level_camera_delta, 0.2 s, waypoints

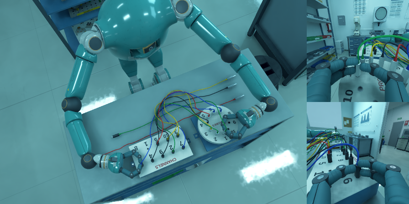R -122 1041 121, 99 8 -7, -6 -10 -99, 4, tips 0 -12 130, 12 8 130, -12 11 131. L 239 1013 254, -86 9 -50, -50 6 86, 4, tips 0 12 130, 12 -7 130, -12 -12 132. Base. Camera 1121, -7 93 37, 100 7 0

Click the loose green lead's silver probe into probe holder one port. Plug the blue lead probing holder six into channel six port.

R500512500501500501496t500512492i500492495m500489494 L501511500501500500496t500488493i500508495m500511494 B500500500
